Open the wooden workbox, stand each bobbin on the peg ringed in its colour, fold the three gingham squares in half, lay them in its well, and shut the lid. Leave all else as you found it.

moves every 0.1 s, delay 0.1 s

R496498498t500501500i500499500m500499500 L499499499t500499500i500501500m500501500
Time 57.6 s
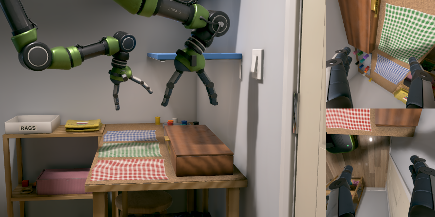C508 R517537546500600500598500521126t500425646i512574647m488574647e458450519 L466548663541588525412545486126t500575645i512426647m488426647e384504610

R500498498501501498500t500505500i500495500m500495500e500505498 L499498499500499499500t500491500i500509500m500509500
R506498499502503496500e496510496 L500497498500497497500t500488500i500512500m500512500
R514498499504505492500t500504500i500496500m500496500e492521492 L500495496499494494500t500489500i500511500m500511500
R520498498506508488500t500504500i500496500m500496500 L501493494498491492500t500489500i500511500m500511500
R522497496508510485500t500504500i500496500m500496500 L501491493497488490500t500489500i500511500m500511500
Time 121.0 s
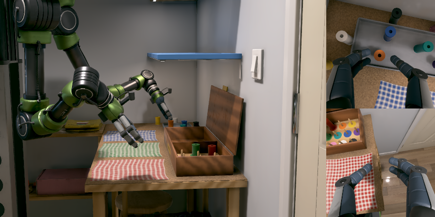C508 R477567554561579501500501400038t500471646i512527646m488527647e388561590 L504588778549587508517500401044t500531645i512470647m488470647e417550726

L503517499
L502510500
L501505499
hold
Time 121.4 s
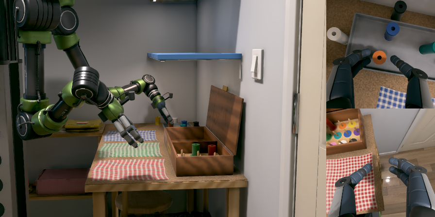C508 R477567554561579501500501400038t500471646i512527646m488527647e388561590 L505592778549587509518500402044t500531645i512470647m488470647e417550726

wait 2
Lt500496500i500505500m500505500
Lt500495500
Lt500495500i500505500m500506500
Lt500495500i500505500m500506500
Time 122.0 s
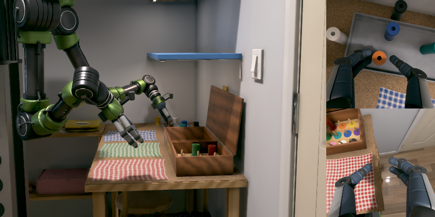C508 R477567554561579501500501400038t500471646i512527646m488527647e388561590 L505592778549587509518500402036t500527645i512474647m488474647e417550726

Lt500495500i500505500m500506500
Lt500495500i500505500m500506500
Lt500495500i500505500m500506500
Lt500495500i500505500m500506500
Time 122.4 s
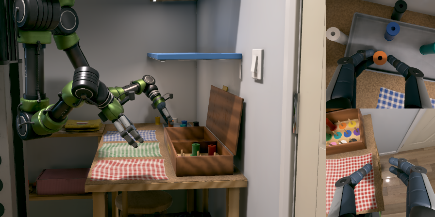C508 R477567554561579501500501400038t500471646i512527646m488527647e388561590 L505592778549587509518500402025t500522646i512479647m488480647e417550726

Lt500501500i500505500m500501500
Lt500497499i500502499m500503499
Lt500492497i500504498m500506497
Lt500487495i500507497m500509496
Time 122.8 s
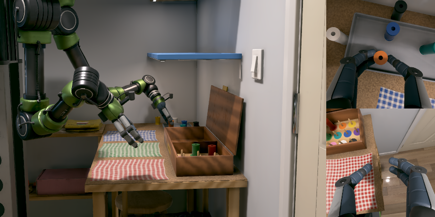C508 R477567554561579501500501400038t500471646i512527646m488527647e388561590 L505592778549587509518501402023t500522646i512481647m488482647e417550726

Lm500509497
Li500508497
Lt500490497
hold
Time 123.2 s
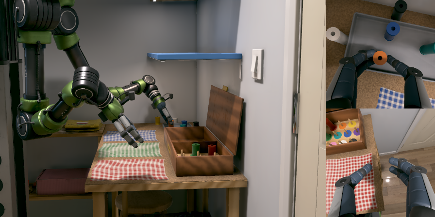C508 R477567554561579501500501400038t500471646i512527646m488527647e388561590 L505592778549587509518500402021t500520645i512481647m488482647e417550726

hold
L498488499
L497477499
L497465499500500499500
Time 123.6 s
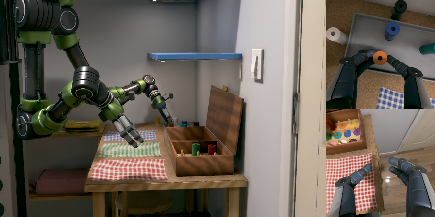C508 R477567554561579501500501400038t500471646i512527646m488527647e388561590 L505592778549587509518500402021t500520645i512481646m488482647e417550726

L498460498
L501464491500500498500
L505470481500500496500
L510478466500500495500
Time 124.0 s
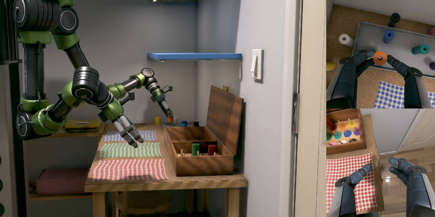C508 R477567554561579500500501400038t500471646i512527646m488527647e388561590 L505580777550586509518500402021t500520645i512481646m488482647e417550726

L515482453501500495500
L518485441501500495500
L521488434501500495500
L520491431500500494500
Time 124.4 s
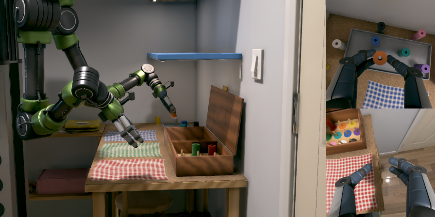C508 R477567554561579500500501400038t500471646i512527646m488527647e388561590 L510575763554583510518500402021t500520645i512481646m488482647e415554717

L519493431500500494500
L516495434500500495500
L514496438
L512497441
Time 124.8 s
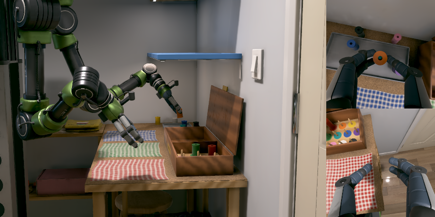C508 R477567554561579500500501400038t500471646i512527646m488527647e388561590 L515573745558580511519500402021t500520645i512481646m488482647e413557710

L510498442500500499500
L510498442
L509499442500499499500
L509498443
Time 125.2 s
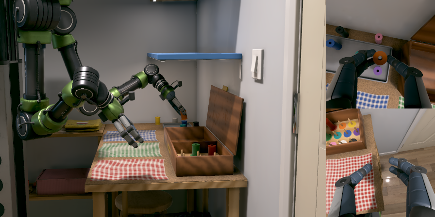C508 R477567554561579501500501400038t500471646i512527646m488527647e388561590 L520572724559580512519500402021t500520645i512481646m488482647e410559702

L509498442
L509498442
L509499442
L508499442
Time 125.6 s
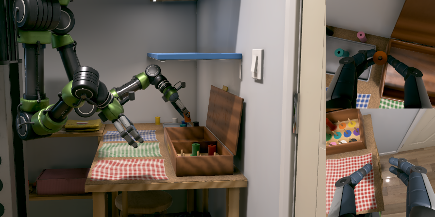C508 R477567554561579501500501400038t500471646i512527646m488527647e388561590 L523572707559579512520500402021t500520645i512481646m488482647e409559697

L508499441
L508498442500500499500
L508498442
L508498442500499499500
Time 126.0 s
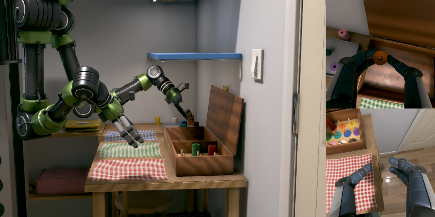C508 R477567554561579501500501400038t500471646i512527646m488527647e388561590 L526572689560579513520500402021t500520645i512481646m488482647e409559693

L508499441
L508499441
L508499442
L508499442
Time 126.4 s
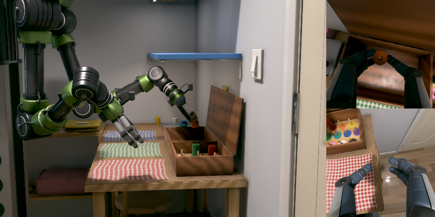C508 R477567554561579501500501400038t500471646i512527646m488527647e388561590 L529572671560579513521501402021t500520645i512481646m488482647e412559689

L509499443
L509499442
L509499442
L509499442499500500500
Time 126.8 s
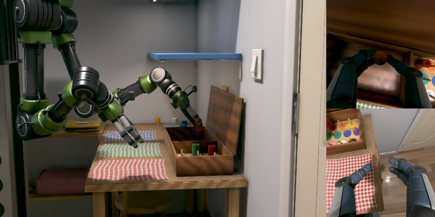C508 R477567554561579501500501400038t500471646i512527646m488527647e388561590 L532572653560579513521500402021t500520645i512481646m488482647e417557683

L509499443
L509499443
L509499443
L510499443
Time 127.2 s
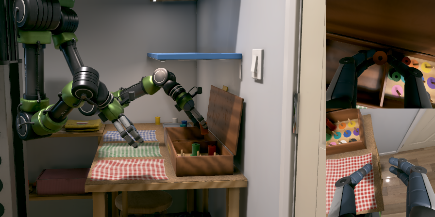C508 R477567554561579501500501400038t500471646i512527646m488527647e388561590 L536572635560579513521500402021t500520645i512481646m488482647e423553676

L510500443500499501500
L510500443
L509500444
L507500451499500500500
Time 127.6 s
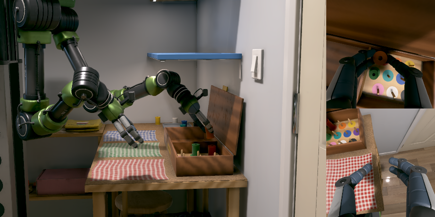C508 R477567554561579501500501400038t500471646i512527646m488527647e388561590 L539572617559580514522501403021t500520645i512481646m488482647e430548667

L506500461
L504503472498500504500
L503507482498500507500
L501509490497500510500
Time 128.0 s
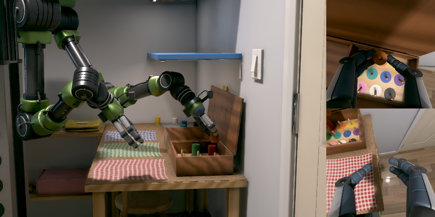C508 R477567554561579501500501400038t500471646i512527646m488527647e388561590 L541573606558580513522500403021t500520645i512481646m488482647e433544662

L500510495497501510500
L499507498
L499504500
hold
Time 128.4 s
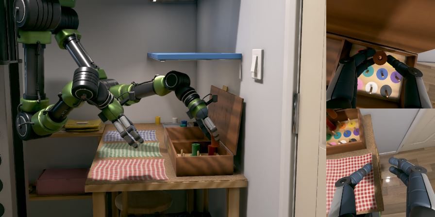C508 R477567554561579501500501400038t500471646i512527646m488527647e387561590 L542576603550586511522500402021t500520645i512481646m488482647e438540660

hold
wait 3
L499499502
hold
hold
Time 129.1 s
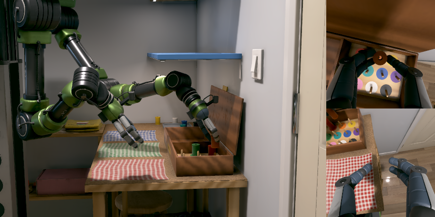C508 R477567554561579501500501400038t500471646i512527646m488527647e388561590 L542576603549586510522499402021t500520645i512481646m488482647e438540660

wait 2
L499500502
L499502503
L499504504
L499506504
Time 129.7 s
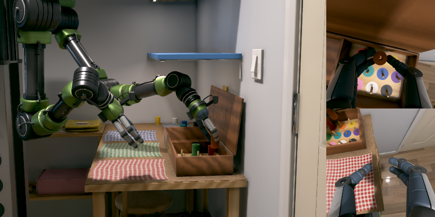C508 R477567554561579501500501400038t500471646i512527646m488527647e388561590 L542577603549586510522499402021t500520645i512481646m488482647e438541660

L499507503
L499507502
L499507501
L499507501
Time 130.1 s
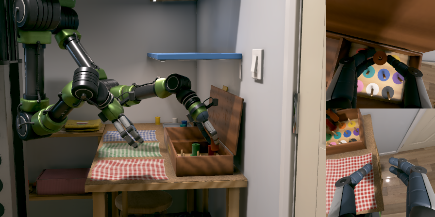C508 R477567554561579501500501400038t500471646i512527646m488527647e388561590 L542579604549586510522499402021t500520645i512481646m488482647e437541661

L499507501
L499507501
L499507501
L499507501
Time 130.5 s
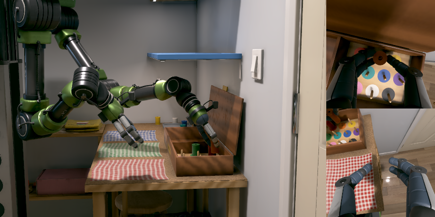C508 R477567554561579501500501400038t500471646i512527646m488527647e388561590 L542582604549586510522499402021t500520645i512481646m488482647e437541661

L499507501
L499507501
L499507501
L499506501
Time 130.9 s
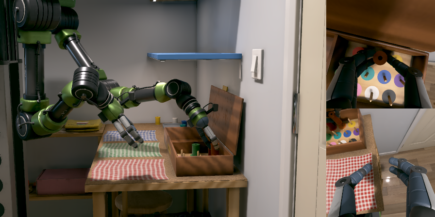C508 R477567554561579501500501400038t500471646i512527646m488527647e388561590 L542584604549586510522499402021t500520645i512481646m488482647e437541661

L499504501
hold
hold
hold
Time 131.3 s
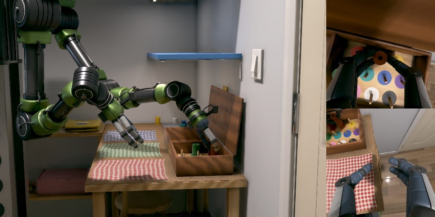C508 R477567554561579501500501400038t500471646i512527646m488527647e388561590 L542585604549586510522499402021t500520645i512481646m488482647e437542661

Lt500492498i500507498m500508497
Lt500497499i500503499m500503499
Lt500501500i500499500m500499500
Lt500502500i500498500m500498500
Lt500503500i500496500m500496500
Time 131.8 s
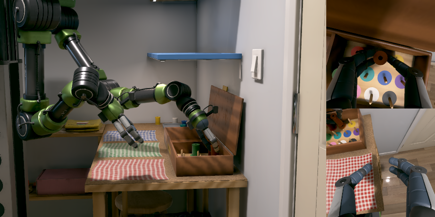C508 R477567554561579501500501400038t500471646i512527646m488527647e388561590 L542586604549586510522499402024t500522645i512481646m488481647e437542661

Lt500503500i500496500m500496500
Lm500495500
Li500498500
Lt500501500i500498500
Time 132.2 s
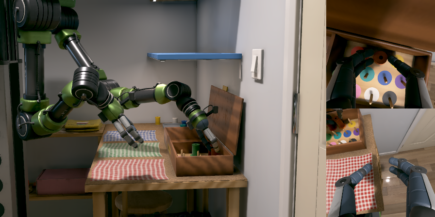C508 R477567554561579501500501400038t500471646i512527646m488527647e388561590 L542586604549586510522499402031t500525645i512477646m488476647e437542661

hold
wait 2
L497488500t500505500i500495500m500495500
L496477501500499500500
L493471505501498499500
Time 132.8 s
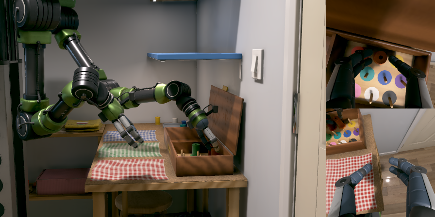C508 R477567554561579501500501400038t500471646i512527646m488527647e388561590 L541584604549586510522499402038t500528645i512473647m488473647e437542661

L490472514501496497500t500502500
L486478533502493495500
L484484551502492494500
L483490564502491494500
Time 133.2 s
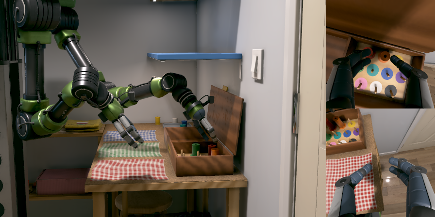C508 R477567554561579501500501400038t500471646i512527646m488527647e388561590 L538576611552584515527500404043t500531645i512470647m488470647e432546664

L482494569502491494500
L482497568502492496500
L481498565502493498500
L481499563501494499500
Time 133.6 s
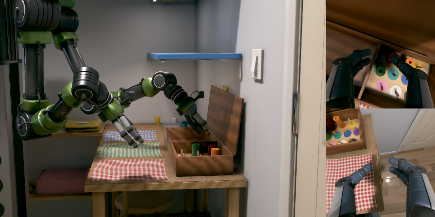C508 R477567554561579501500501400038t500471646i512527646m488527647e388561590 L534574630555581520534500406043t500531645i512470647m488470647e424552672

L480499561501495500500
L480499561500495500500
L480499561500495500500
L480499561500495500500
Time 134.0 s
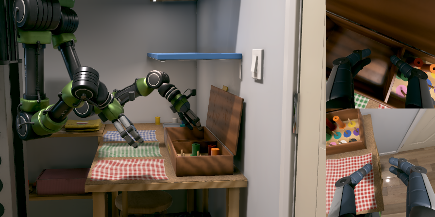C508 R477567554561579501500501400038t500471646i512527646m488527647e388561590 L528574649554581523540500408043t500531645i512470647m488470647e416557680

L480499561501494500500
L480500561501494500500
L480500561501494500500
L480500561500495500500
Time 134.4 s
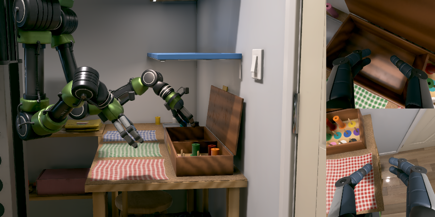C508 R477567554561579501500501400038t500471646i512527646m488527647e388561590 L522574667552581526545500411043t500531645i512470647m488470647e407560687

L480499561500495500500
L480499561500495500500
L480499561501495500500
L481499561501495500500
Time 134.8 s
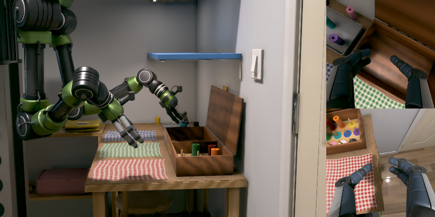C508 R477567554561579501500501400038t500471646i512527646m488527647e388561590 L515574689551581529550500413043t500531645i512470647m488470647e398561691

L482499561500495500500
L483500562
L483499562499497501500
L483500562500497501500
